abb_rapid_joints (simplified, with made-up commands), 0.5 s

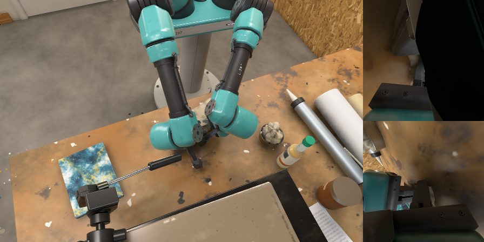R joints 9 59 67 27 70 -32, 700 -239 18, -14 73 -67, 13 -65 -75, 0. L joints -30 86 33 10 93 -38, 655 -199 22, -54 -18 -82, -78 -26 57, 3. Camera 1026 -462 804, -45 19 -88, 29 96 6
T_ROB_R: MoveAbsJ [9.3,58.9,67.1,27.2,70.0,-32.2], v10, fine, tool0;
T_ROB_R: g_MoveTo 0.0;
T_ROB_L: MoveAbsJ [-29.7,85.7,32.9,10.0,93.5,-38.1], v10, fine, tool0;
T_ROB_L: g_MoveTo 2.9;

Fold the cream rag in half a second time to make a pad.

T_ROB_R: MoveAbsJ [9.4,59.0,66.6,27.0,70.3,-32.1], v10, fine, tool0;
T_ROB_R: g_MoveTo 0.2;
T_ROB_L: MoveAbsJ [-29.6,85.7,33.4,9.9,93.1,-38.3], v10, fine, tool0;
T_ROB_L: g_MoveTo 0.0;
